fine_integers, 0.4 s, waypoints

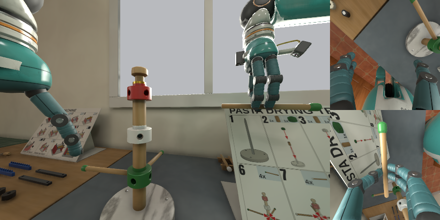R 292 -359 269, -7 13 -99, -57 80 15, 7, tips 0 -12 146, 12 12 147, -12 12 147. L 417 64 192, 0 0 -100, 0 -100 0, 126, tips 0 75 145, 12 -74 147, -12 -74 147. Base. Head -31 0. Camera 186 -46 254, 86 -51 0, -51 -86 0
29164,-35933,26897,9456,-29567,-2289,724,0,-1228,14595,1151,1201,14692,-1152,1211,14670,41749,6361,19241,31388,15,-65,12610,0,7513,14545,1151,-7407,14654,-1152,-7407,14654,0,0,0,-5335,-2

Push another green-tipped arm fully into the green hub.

32591,-25539,14735,10324,-27209,-6448,0,0,-315,14243,1151,491,14424,-1152,592,14421,41766,6365,19230,31384,17,-72,12610,0,7513,14545,1152,-7407,14654,-1151,-7407,14654,2,26,-1,-5333,0
